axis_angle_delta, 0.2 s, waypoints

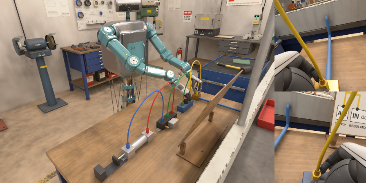R 620 16 58, 23 44 -87, 91 -42 2, 0, tips 16 38 123, 16 61 125, 6 45 63. L 619 151 60, 22 -39 -89, -90 -44 -2, 0, tips 14 -38 123, 16 -62 125, 6 -45 63. Base. Camera 1092 -1031 653, -62 65 -44, 73 68 -2

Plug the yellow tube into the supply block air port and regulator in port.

right position: -0.4 -0.1 -1.9; rotation: -0.39 0.89 -0.23 1.5; gripper: 0.0; thumb: 0.4 3.6 -2.0; index: 0.7 -3.8 -2.2; middle: 0.0 0.0 0.0
left position: -0.4 0.2 -1.7; rotation: 0.11 0.99 0.09 1.7; thumb: 0.6 -3.7 -2.1; index: 0.8 4.0 -2.4; middle: 0.0 0.0 0.0
base: 0.0 0.0 0.0
